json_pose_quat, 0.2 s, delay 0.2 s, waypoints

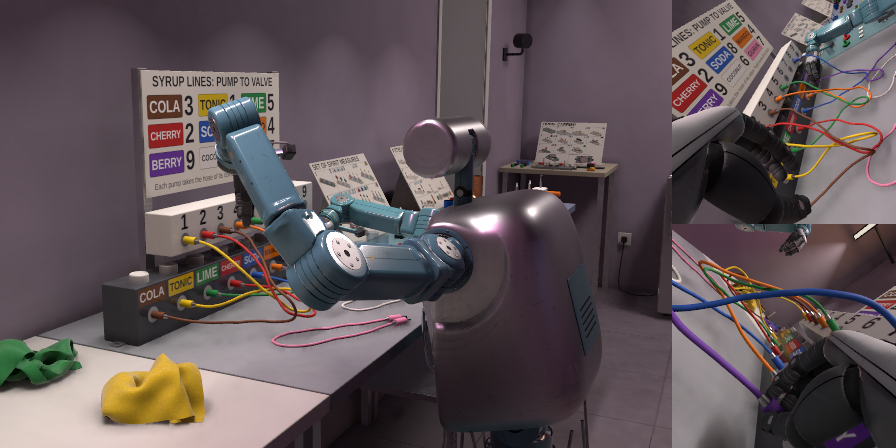R 648 -244 60, 20 53 -82, -6 85 53, 9, tips 15 34 124, 24 58 126, 5 58 125. L 424 369 288, 9 -17 -98, -58 79 -19, 25, tips 15 -27 124, 24 -67 126, 6 -67 125. Base. Camera -332 1512 520, 44 -88 -18, -89 -45 0
{"right": {"position": [0.648, -0.244, 0.060], "rotation": [0.104, -0.002, 0.955, 0.277], "gripper": 0.009, "thumb": [0.015, 0.034, 0.124], "index": [0.024, 0.058, 0.126], "middle": [0.005, 0.058, 0.125]}, "left": {"position": [0.424, 0.369, 0.288], "rotation": [0.015, -0.307, 0.947, -0.096], "gripper": 0.025, "thumb": [0.015, -0.027, 0.124], "index": [0.024, -0.067, 0.126], "middle": [0.006, -0.067, 0.125]}, "base": [0.000, 0.000, 0.000]}

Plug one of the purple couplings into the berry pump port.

{"right": {"position": [0.656, -0.244, 0.060], "rotation": [0.104, -0.001, 0.956, 0.276], "gripper": 0.000, "thumb": [0.018, 0.061, 0.113], "index": [0.021, 0.044, 0.120], "middle": [0.005, 0.044, 0.118]}, "left": {"rotation": [0.016, -0.312, 0.945, -0.097], "thumb": [0.015, -0.026, 0.125], "middle": [0.006, -0.067, 0.126]}, "base": [0.001, 0.000, 0.000]}
